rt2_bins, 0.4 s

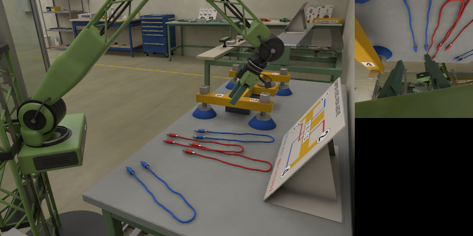R 782 -118 153, -45 23 -86, -35 -94 -7, 50. Base. Camera 339 -1062 533, 21 89 -40, 97 -24 -4

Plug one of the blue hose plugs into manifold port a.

0 84 151 77 132 171 108 132 128 128 128
